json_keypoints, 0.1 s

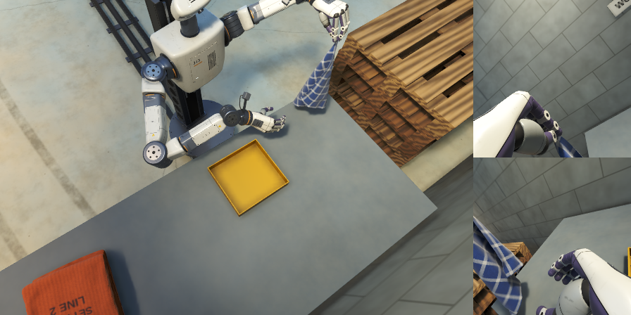R 524 60 967, -5 88 -46, 100 6 0, 50, tips 15 14 124, 21 79 126, 4 79 125, -13 79 121, -28 82 109. L 563 237 1293, 62 -4 -78, -78 5 -62, 0, tips 11 -45 123, 21 -45 124, 4 -49 127, -13 -47 122, -27 -49 109. Base. Camera 878 -531 2006, -28 29 -91, 68 73 2
{"right": {"points": [530.3, -46.6, 1022.5, 489.0, 57.5, 966.9, 558.9, 61.7, 966.8], "thumb": [15.2, 14.2, 124.1], "index": [20.7, 79.2, 125.6], "middle": [4.2, 79.2, 125.5], "ring": [-12.6, 79.4, 121.1], "little": [-27.7, 82.0, 109.5]}, "left": {"points": [488.6, 241.5, 1386.7, 555.2, 237.7, 1286.5, 570.9, 236.6, 1298.9], "thumb": [11.5, -45.0, 122.9], "index": [20.9, -44.8, 123.7], "middle": [3.5, -49.3, 126.9], "ring": [-12.6, -47.0, 121.7], "little": [-27.2, -48.9, 109.4]}, "base": [0.0, 0.0, 0.000]}

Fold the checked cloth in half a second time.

{"right": {"thumb": [15.2, 14.2, 124.2], "middle": [4.2, 79.0, 125.4], "little": [-27.7, 82.1, 109.4]}, "left": {"points": [488.6, 241.5, 1386.8, 555.2, 237.6, 1286.6, 570.8, 236.6, 1299.0], "thumb": [17.1, -59.1, 117.7], "index": [19.9, -39.4, 121.5], "middle": [4.9, -41.5, 123.3], "ring": [-12.6, -47.2, 121.6], "little": [-27.3, -49.1, 109.4]}}
